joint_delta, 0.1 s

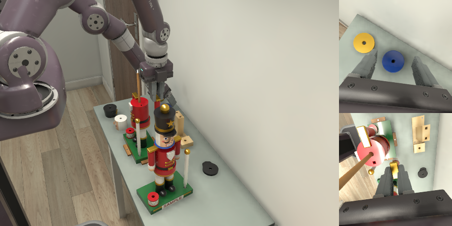R joints -23 41 17 98 2 23 111, 430 -29 245, 0 1 -100, 100 1 0, 15. L joints -5 65 69 15 -85 14 -73, 570 202 55, 49 20 -85, 36 -93 -1, 76. Torso joints 927. Base. Camera 116 -797 780, 34 73 -59, 91 -42 1

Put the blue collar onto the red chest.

R481459524560496469518495 L500502504492497499503500
